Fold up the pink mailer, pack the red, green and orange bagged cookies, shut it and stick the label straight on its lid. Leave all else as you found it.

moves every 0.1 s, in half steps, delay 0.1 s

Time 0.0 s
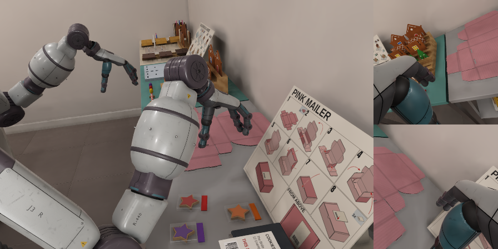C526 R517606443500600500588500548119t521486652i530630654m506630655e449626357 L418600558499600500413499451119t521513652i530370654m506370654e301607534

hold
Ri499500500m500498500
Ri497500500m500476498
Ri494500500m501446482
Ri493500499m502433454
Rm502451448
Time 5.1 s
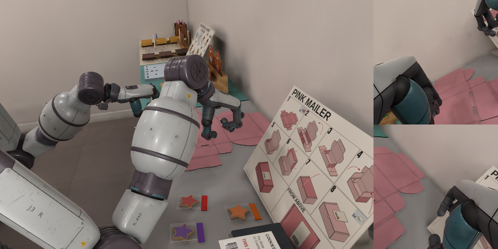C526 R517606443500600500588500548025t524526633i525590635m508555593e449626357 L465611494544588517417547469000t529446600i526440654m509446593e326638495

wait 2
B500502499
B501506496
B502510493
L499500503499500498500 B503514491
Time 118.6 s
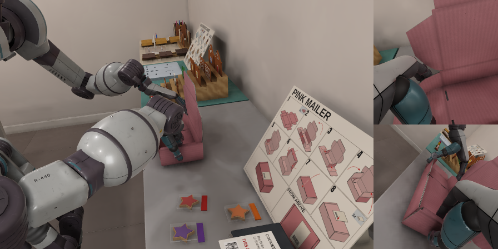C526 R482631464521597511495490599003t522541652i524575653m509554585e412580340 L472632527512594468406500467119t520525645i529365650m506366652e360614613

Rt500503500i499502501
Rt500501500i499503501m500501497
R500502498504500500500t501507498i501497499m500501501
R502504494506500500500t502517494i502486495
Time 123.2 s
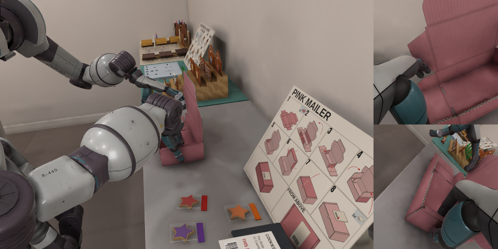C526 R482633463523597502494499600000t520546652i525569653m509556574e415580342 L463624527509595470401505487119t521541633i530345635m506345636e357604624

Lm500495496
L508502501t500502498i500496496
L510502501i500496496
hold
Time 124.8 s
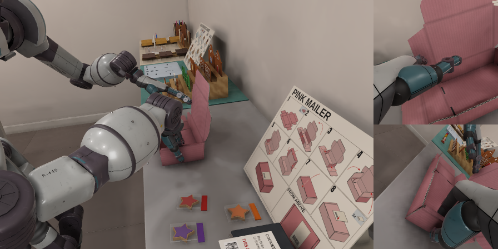C526 R482633464523597502494499600000t520546652i525570653m509556574e415580342 L463624528509595470401505487053t598392599i535325622m506312627e357604623

Lt490501505i496518516m500519515
Lt491522516i490555534m499576526
Lt478540517i489594531m500620492
Lt463552505i495594515m502606450
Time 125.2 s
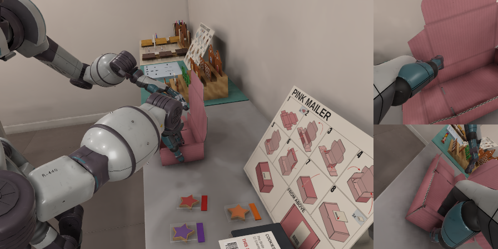C526 R482633464523597502494499600000t520546652i525570653m509556575e415580342 L463624528509595470401505487007t574389606i529359648m505363653e357604623

Lt463547493i499559500m505555442
Lt473532490
Lt486516496m500502490
Lt493503496
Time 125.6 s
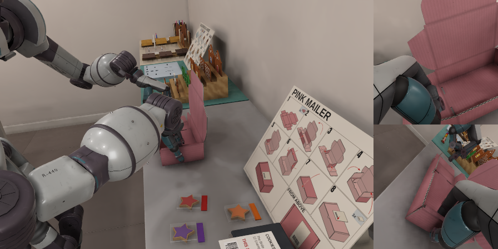C526 R482633464523597502494500600000t520546652i525570653m509556575e415580342 L463624528509595470401505487000t535443604i525433656m508445595e357604623

L506502496502504498500t497501498i501504499
L515502487507518492500i501504499
L523500479509528489500t499500498
L526498478509532489500i500503499
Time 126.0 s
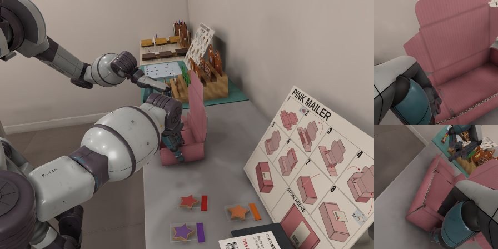C526 R482633464523597502494500600000t520546652i525570653m509556575e415580342 L465623526510595472401509496000t530445601i526438655m508446593e358604624

L526498478509532489500
L526498476511532487500
L526498476509532487500
L526498476509534487500i500501500
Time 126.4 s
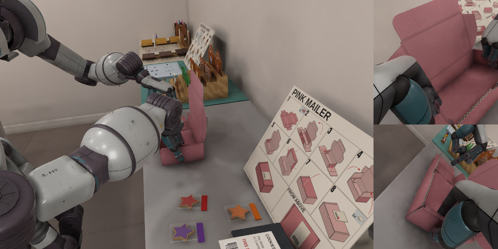C526 R482633464523597502494500600000t520546652i525570653m509556575e415580342 L470622520514596477405519524000t530445600i526440654m508446593e365600625

L526504476507534488500
L526516470505534490500
L526528464501534490500
L527530462501536490500e532486498
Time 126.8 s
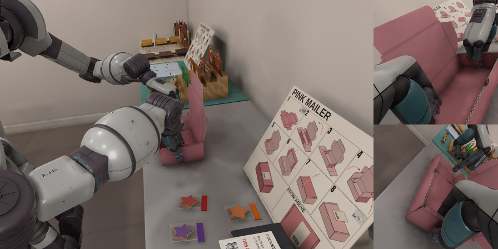C526 R482633464523597502494500600000t520546652i525570653m509556575e415580342 L475625514516596478416525548000t530445600i526440654m508446593e371598625

L526530464501536492500e536482498
L528530464499534492500e540484495
L527532462499534492500
L527530462499536490500
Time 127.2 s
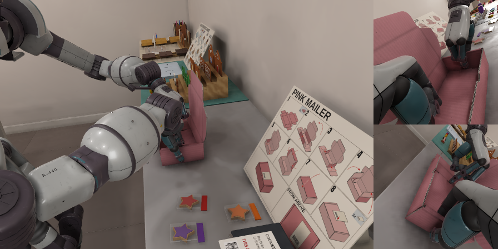C526 R482633464523597502494500600000t520546652i525570653m509556575e415580342 L480631506516595474433530568000t530446600i526440654m508446593e380594623

L524532470501530492500
L515542485500516496500
L506542494
hold
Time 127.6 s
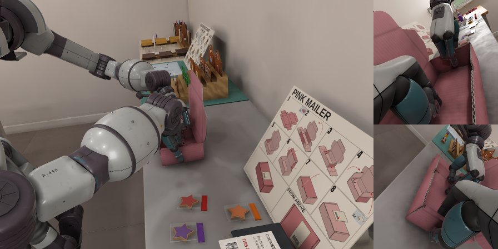C526 R482633464523597502494500600000t520546652i525570653m509557575e415580342 L483638502517594472445533577000t530446600i526440654m508446593e385594621

L502508500
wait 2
L504510500
L504516500
L504522500
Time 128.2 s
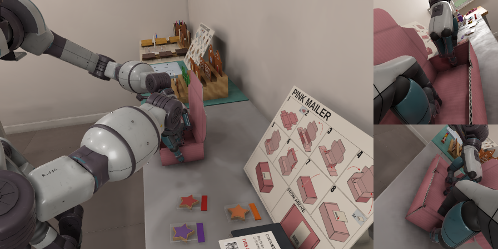C526 R482633464523597502494500600000t520546652i525570653m509557575e415580342 L483638502517594471445533576000t530446600i526440654m508446593e385594621

L502528500i500501500
L502530500
hold
hold
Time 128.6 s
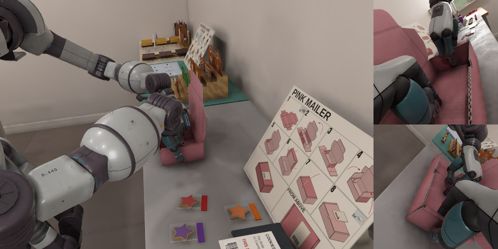C526 R482633464523597502494500600000t520546652i525570653m509557575e415580343 L483638502518594470445534576000t530445600i526440654m508446593e384594621

R500528502498502504500t502509498i501494498m500500502 L504532500
R500522506498504504500t500501500i500499500m500500501 L504534500
R500514506t501500500i500501500
R502504504t501500499m500500501 L502536500
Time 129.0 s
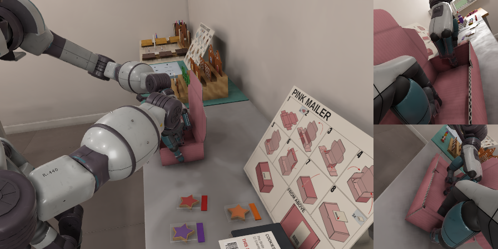C526 R482633464522598501496500600000t519545653i525570653m509557574e415580343 L483638502518594470445535576000t530445600i526440654m508446593e384595621

R502502502t501501499i500502500 L502534500i500501500
Rt502501499i500502500
Rt502497500i499505501m500499502
Rt503491500i499510501m500498510
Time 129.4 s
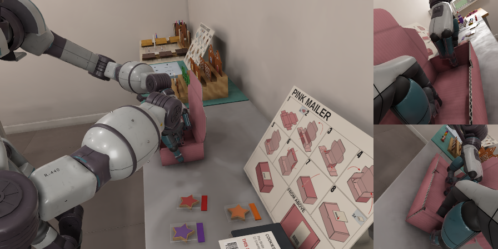C526 R482634464521598500496501600002t518542653i525572653m509557575e416580343 L483638502517594470445535576000t530446600i526441653m508446593e384595621

Rt503485500i498514501m499498514 Lt500499500
Rt502485500i498514500m499499516 L502534500
Rt500491500i498509500m499500511 L502536500
Rt500497500i499504500m500501511
